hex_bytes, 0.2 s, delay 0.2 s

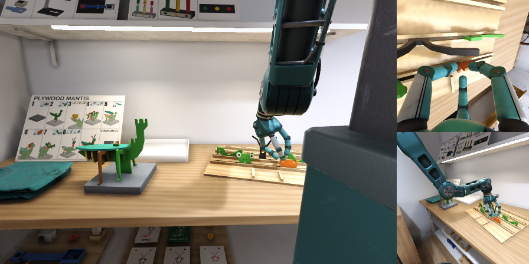R 307 249 671, 48 87 -12, 62 -42 -66, 26, tips 0 -21 152, 19 11 153, -18 10 152. Base. Camera 1073, 0 24 97, 100 0 0

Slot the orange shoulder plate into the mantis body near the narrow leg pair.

800800800800800800D32800800800800800800800800800800800800
